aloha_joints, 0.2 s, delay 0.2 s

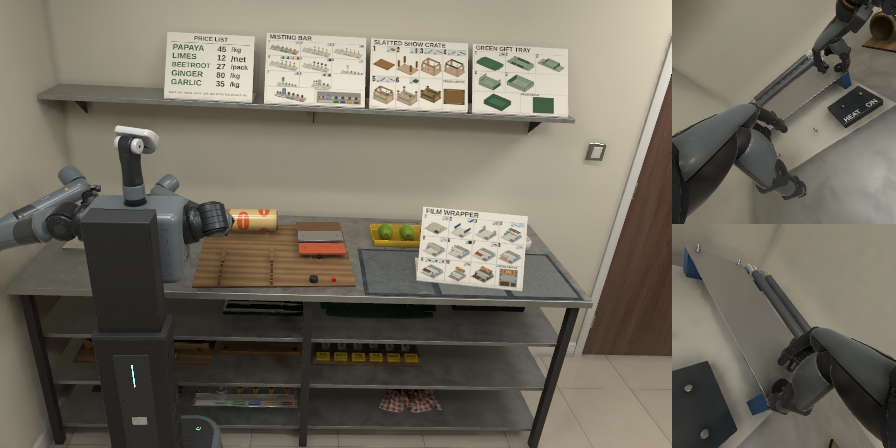R joints 59 12 -51 70 33 -61 32, 693 96 102, 7 3 -100, 87 48 7, 45, tips 16 13 124, 26 74 125, 6 75 124, -13 40 67. L joints 3 71 0 138 53 -80 46, 490 300 196, -1 0 -100, -100 0 1, 53, tips 17 1 124, 28 -93 125, 6 -44 75, -13 -40 67. Torso joints 676. Base. Camera -1491 -461 1131, 90 -9 -43, -8 -100 6
[0.044, 1.246, 0.006, 2.405, 0.923, -1.404, 0.803, 0.55, 0.017, 0.001, 0.124, 0.028, -0.093, 0.125, 0.006, -0.044, 0.075, -0.013, -0.040, 0.067, 1.036, 0.212, -0.886, 1.214, 0.572, -1.067, 0.552, 0.47, 0.016, 0.013, 0.124, 0.026, 0.074, 0.125, 0.006, 0.075, 0.124, -0.013, 0.040, 0.067, 0.676, 0.000, 0.000, 0.000]

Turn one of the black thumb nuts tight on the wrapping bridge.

[0.047, 1.247, 0.002, 2.406, 0.922, -1.405, 0.806, 0.55, 0.017, 0.001, 0.124, 0.028, -0.093, 0.125, 0.006, -0.045, 0.075, -0.013, -0.040, 0.067, 1.132, 0.127, -0.886, 0.997, 0.626, -0.989, 0.495, 0.41, 0.018, 0.019, 0.124, 0.026, 0.074, 0.125, 0.006, 0.075, 0.124, -0.013, 0.040, 0.067, 0.676, 0.000, 0.000, 0.002]
